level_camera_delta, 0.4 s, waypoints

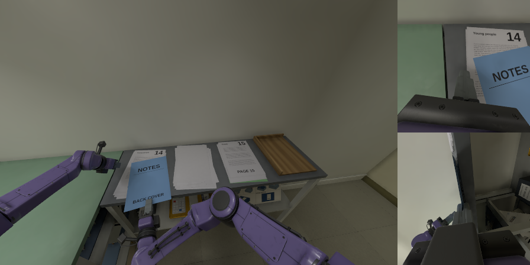R -231 632 305, -26 12 96, 4 99 -12, 2. L -448 578 483, 7 82 57, 99 0 -12, 0. Base. Camera 1510, 0 59 81, 100 0 0

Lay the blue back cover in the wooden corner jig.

R507351542502498501498 L500500500 B500500500
